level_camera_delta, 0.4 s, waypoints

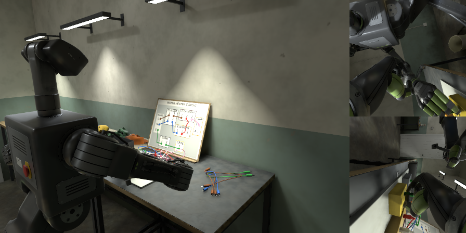R -266 510 1136, 11 61 79, -97 -11 22, 0, tips 16 35 106, 18 56 110, 7 45 63, -10 43 56, -22 42 51. L -333 401 1037, 90 43 -10, 5 13 99, 12, tips 17 -28 106, 17 -66 108, 6 -44 74, -10 -41 66, -21 -39 59. Base. Camera 564, -1 21 98, 100 4 0

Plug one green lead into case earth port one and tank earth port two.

R500501500499500500505t500495500i500504500m500500501r500500499l501500500 L500500500500500500499t500500500i499499499m500501500r500500499l500500499 B500500500
